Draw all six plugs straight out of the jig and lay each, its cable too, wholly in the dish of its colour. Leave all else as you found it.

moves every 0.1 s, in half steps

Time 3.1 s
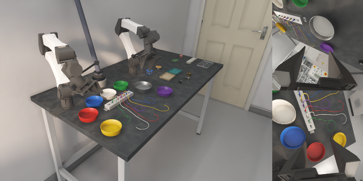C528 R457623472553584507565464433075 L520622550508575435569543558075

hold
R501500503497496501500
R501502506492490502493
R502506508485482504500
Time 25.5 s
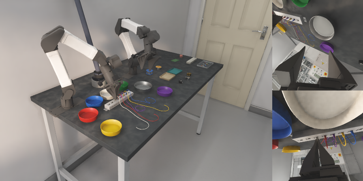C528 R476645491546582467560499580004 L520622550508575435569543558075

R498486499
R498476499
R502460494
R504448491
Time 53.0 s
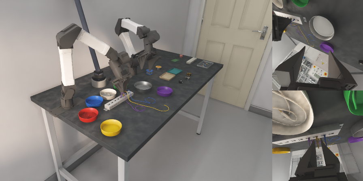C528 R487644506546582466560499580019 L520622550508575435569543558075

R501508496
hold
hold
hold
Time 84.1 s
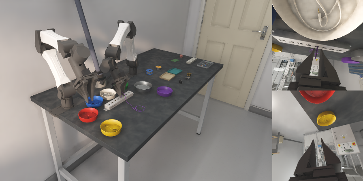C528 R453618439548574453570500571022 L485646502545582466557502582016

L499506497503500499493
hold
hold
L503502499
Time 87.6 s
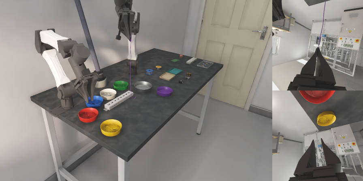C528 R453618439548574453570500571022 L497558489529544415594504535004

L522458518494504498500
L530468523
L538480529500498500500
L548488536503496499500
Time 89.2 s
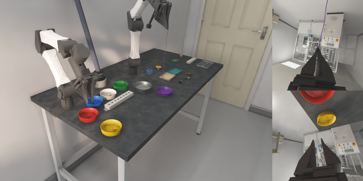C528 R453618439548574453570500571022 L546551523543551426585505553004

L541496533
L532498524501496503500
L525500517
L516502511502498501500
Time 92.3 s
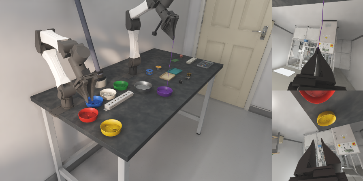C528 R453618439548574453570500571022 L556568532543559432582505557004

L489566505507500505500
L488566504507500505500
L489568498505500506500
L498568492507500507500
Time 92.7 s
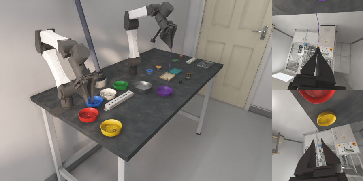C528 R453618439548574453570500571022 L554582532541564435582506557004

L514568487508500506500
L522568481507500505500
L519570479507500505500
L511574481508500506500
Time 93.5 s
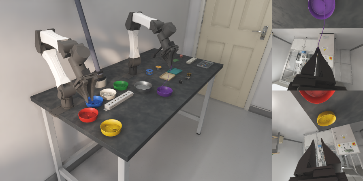C528 R453618439548574453570500571022 L555609525536573442582506557004

L458572490510500507500
L447574500510500507500
L442572506508500506500
L444570510507500505500
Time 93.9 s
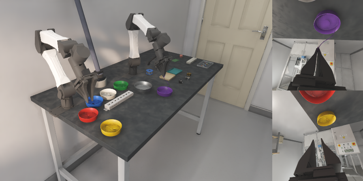C528 R453618439548574453570500571022 L545624525532579447582506558004

L463564511505500503500
L483560508
L505558511
L524560514
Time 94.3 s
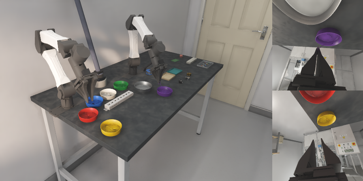C528 R453618439548574453570500571022 L541636527531580449581506558004

L541560511
L554554506
L553544497
L539532493
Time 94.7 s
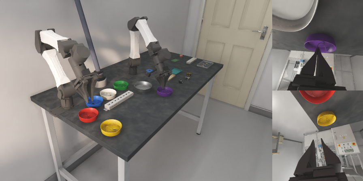C528 R453618439548574453570500571022 L550646528531580449581506558004

L523520491
L516508491
hold
hold
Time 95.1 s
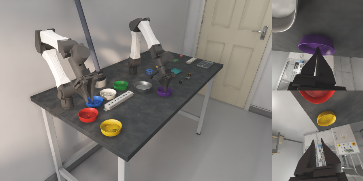C528 R453618439548574453570500571022 L553649527531580449581506558004

hold
L502500497498500499518
hold
hold
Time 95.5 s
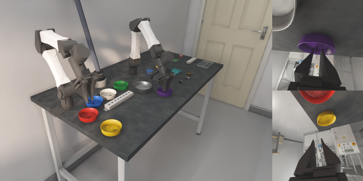C528 R453618439548574453570500571022 L553649526531580449581505558022

L502502501
L502500501
L500486500
L502466501
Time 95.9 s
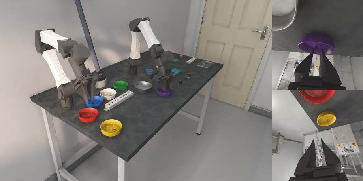C528 R453618439548574453570500571022 L553647526531580449581506558022

L503432502
L502404508
L489392534498496496500
L471400563497494493500
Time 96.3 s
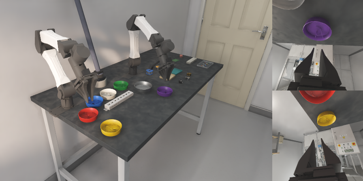C528 R453618439548574453570500571022 L552629531533579449580505559022

L461424578497492493500
L462448576497492493500
L467470562501494496500
L474482545501496498500
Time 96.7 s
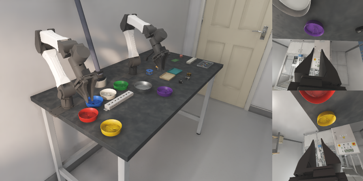C528 R453618439548574453570500571022 L546619543539577449578502562022

L485490529
L492494519500498500500
hold
hold
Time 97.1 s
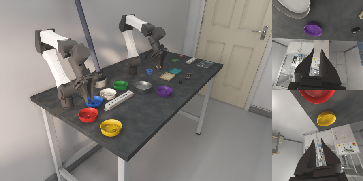C528 R453618439548574453570500571022 L544618546539576449578502563022

hold
hold
hold
hold
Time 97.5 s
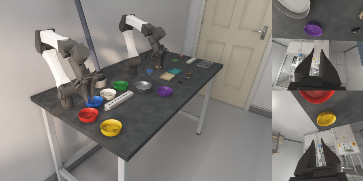C528 R453618439548574453570500571022 L544618546539576449578502563022

hold
hold
hold
hold
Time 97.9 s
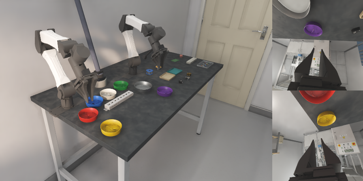C528 R453618439548574453570500571022 L544618546539576449578502563022

hold
hold
hold
hold
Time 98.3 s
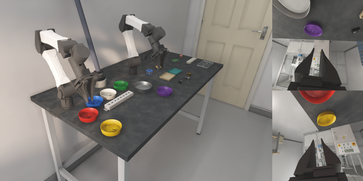C528 R453618439548574453570500571022 L544618546539576449578502563022

hold
hold
hold
hold
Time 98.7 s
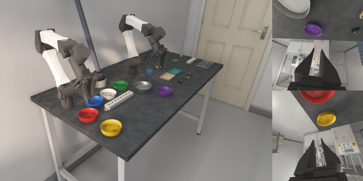C528 R453618439548574453570500571022 L544618546539576449578502563022

done
